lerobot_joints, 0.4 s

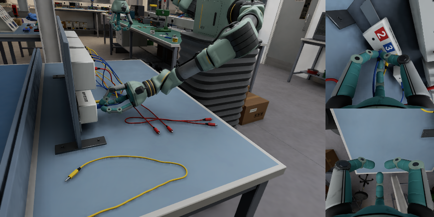R joints 122 40 -120 98 -96 95 -126, 507 -241 231, 0 -1 -100, 84 -54 0, 26, tips 0 -21 132, 18 10 132, -18 11 133. L joints 80 43 -120 87 -8 -55 -39, 715 306 63, 96 -1 -27, 27 -2 96, 8, tips 0 9 145, 11 -5 147, -13 -7 146. Torso joints 403. Base. Camera 829 944 384, -42 -79 -46, -90 43 8
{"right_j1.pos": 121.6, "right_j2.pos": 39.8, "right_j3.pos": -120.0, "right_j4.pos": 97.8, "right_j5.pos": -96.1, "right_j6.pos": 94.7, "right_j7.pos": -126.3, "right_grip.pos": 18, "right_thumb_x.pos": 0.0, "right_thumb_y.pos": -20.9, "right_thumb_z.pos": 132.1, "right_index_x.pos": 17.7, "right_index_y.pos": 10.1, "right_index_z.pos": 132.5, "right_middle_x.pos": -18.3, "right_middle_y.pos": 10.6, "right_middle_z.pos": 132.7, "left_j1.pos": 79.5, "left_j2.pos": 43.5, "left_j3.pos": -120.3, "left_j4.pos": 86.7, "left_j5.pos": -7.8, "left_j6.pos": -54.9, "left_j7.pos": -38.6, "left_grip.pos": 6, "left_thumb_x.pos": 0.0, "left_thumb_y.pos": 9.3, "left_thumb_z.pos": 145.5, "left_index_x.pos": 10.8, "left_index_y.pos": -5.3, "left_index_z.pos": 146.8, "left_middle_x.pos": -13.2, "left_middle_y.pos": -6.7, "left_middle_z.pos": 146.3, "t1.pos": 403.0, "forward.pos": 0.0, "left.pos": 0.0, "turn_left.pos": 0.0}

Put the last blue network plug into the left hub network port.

{"right_j1.pos": 121.5, "right_j2.pos": 39.7, "right_j3.pos": -120.1, "right_j4.pos": 97.5, "right_j5.pos": -96.1, "right_j6.pos": 94.7, "right_j7.pos": -126.5, "right_grip.pos": 18, "right_thumb_x.pos": 0.0, "right_thumb_y.pos": -20.9, "right_thumb_z.pos": 132.1, "right_index_x.pos": 17.6, "right_index_y.pos": 9.8, "right_index_z.pos": 132.1, "right_middle_x.pos": -18.3, "right_middle_y.pos": 10.5, "right_middle_z.pos": 132.8, "left_j1.pos": 79.6, "left_j2.pos": 42.1, "left_j3.pos": -120.2, "left_j4.pos": 83.8, "left_j5.pos": -8.3, "left_j6.pos": -52.9, "left_j7.pos": -38.5, "left_grip.pos": 0, "left_thumb_x.pos": 0.0, "left_thumb_y.pos": -1.8, "left_thumb_z.pos": 139.3, "left_index_x.pos": -8.3, "left_index_y.pos": 5.1, "left_index_z.pos": 134.8, "left_middle_x.pos": 5.0, "left_middle_y.pos": 2.6, "left_middle_z.pos": 135.4, "t1.pos": 403.0, "forward.pos": 0.1, "left.pos": 0.0, "turn_left.pos": 0.0}
